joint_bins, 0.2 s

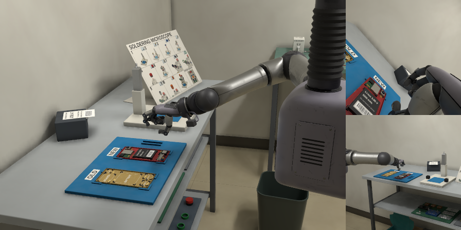R joints 96 68 70 119 15 36 -97, 561 -154 96, 47 14 -87, 85 19 49, 20, tips 14 17 91, 14 62 92, 5 36 62, -8 33 55. Torso joints 722. Camera -53 769 586, 47 -80 -37, -87 -49 -4

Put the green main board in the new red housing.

112 149 135 147 74 129 160 64 128 128 128 128 128 128 128 128 128 128 128 128 128
